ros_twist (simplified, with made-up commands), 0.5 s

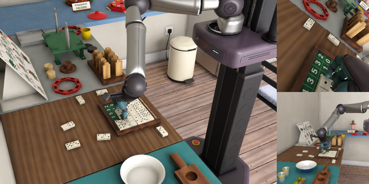R 507 -27 33, 0 0 -100, -2 -100 0, 29, tips 16 18 107, 16 77 108, 6 45 63, -10 42 56, -22 42 51. Base. Camera 910 896 869, -38 -72 -58, -89 45 3

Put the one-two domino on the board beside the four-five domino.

twist: {linear: {x: -0.003, y: -0.006, z: -0.014}, angular: {x: -0.02, y: -0.25, z: 0.02}}
gripper: {position: 0.014}
thumb: {thumb_x: 0.000, thumb_y: 0.000, thumb_z: 0.000}
index: {index_x: 0.000, index_y: 0.000, index_z: 0.000}
middle: {middle_x: 0.000, middle_y: 0.000, middle_z: 0.000}
ring: {ring_x: 0.000, ring_y: 0.000, ring_z: 0.000}
little: {little_x: 0.000, little_y: 0.000, little_z: 0.000}
cmd_vel: {linear: {x: 0.000, y: 0.000}, angular: {z: 0.000}}
